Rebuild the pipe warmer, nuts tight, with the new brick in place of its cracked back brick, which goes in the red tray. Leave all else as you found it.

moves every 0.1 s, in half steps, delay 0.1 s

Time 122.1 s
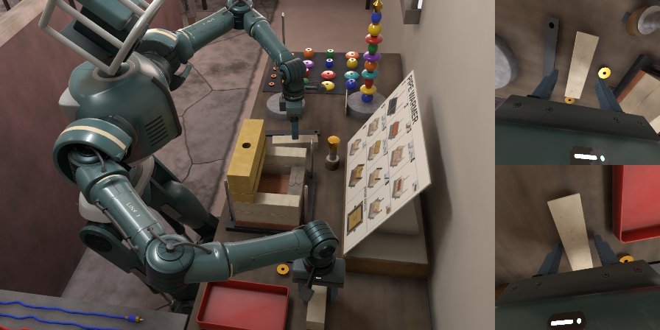C542 R523736389500600500402500520060e452665369 L522723530500600500492500400069e486649593

R500432500
R498420500
R498410500
R500404500
R498398502
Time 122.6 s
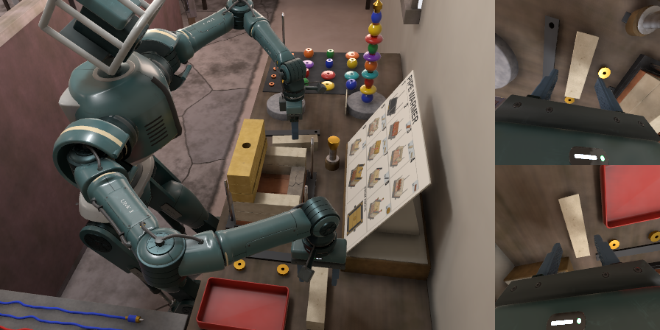C542 R523716389501600500402501520060e451658367 L522723530500600500492500400069e486649593

R498402509
R494412522
R492430538
R487450558e513474512
R485470575e513476514
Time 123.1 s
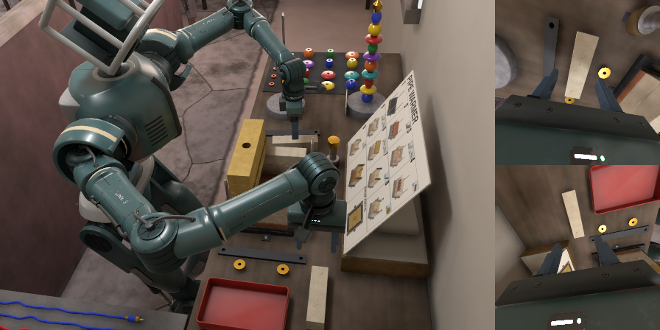C542 R522692394501600500402501520060e452648368 L522723530500600500492500400069e486649593

R482488590e518486517
R481500598
R480504602
R480506604
R480506602
